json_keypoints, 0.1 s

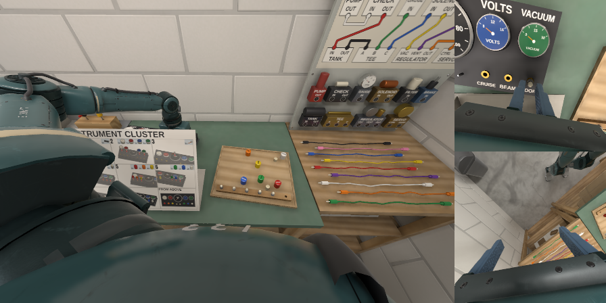R 314 -474 445, 0 0 -100, 0 100 0, 110. L 415 474 86, 0 0 -100, 31 -95 0, 20. Base. Head 31 47. Camera 98 41 576, 58 35 -73, 52 -86 0
{"right": {"points": [313.8, -474.3, 565.5, 313.9, -539.5, 445.6, 313.9, -409.5, 445.4]}, "left": {"points": [414.4, 474.0, 206.3, 420.8, 454.6, 86.4, 408.2, 492.9, 86.3]}, "base": [0.0, 0.0, 0.000], "head": [0.541, 0.822]}

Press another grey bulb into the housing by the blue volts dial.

{"right": {"points": [313.3, -474.7, 565.4, 313.4, -539.9, 445.5, 313.5, -409.9, 445.4]}, "left": {"points": [433.9, 459.5, 223.9, 439.9, 441.1, 103.8, 426.9, 479.2, 104.1]}, "base": [0.0, -0.1, 0.000], "head": [0.540, 0.820]}
